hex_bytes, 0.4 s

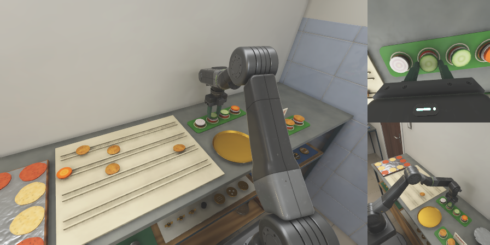R 182 555 826, 0 100 0, 87 0 49, 50. Base. Camera 601, 2 60 80, 100 -3 0

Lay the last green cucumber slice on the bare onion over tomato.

8088068458008008006C1800800800
